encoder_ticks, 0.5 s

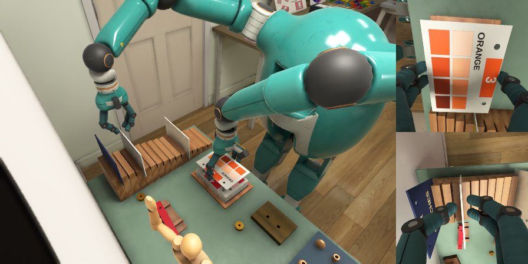R joints 117 62 -115 75 -61 71 27, 567 -296 962, -1 0 -100, -100 1 1, 14, tips 0 -16 145, 12 15 146, -12 15 146. L joints 123 21 -114 104 -77 49 99, 350 -43 841, 0 2 -100, 100 1 0, 101, tips 0 61 146, 12 -57 146, -12 -57 147. Torso joints 463. Base. Camera 728 307 1472, -45 -58 -68, -78 62 -1
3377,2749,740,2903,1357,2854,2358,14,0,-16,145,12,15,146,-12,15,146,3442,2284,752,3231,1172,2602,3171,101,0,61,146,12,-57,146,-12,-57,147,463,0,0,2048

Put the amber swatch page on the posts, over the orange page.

3367,2752,739,2914,1349,2834,2364,14,0,-17,145,12,14,146,-12,15,146,3438,2290,744,3243,1149,2579,3187,86,0,56,147,12,-53,147,-12,-53,148,463,0,0,2048
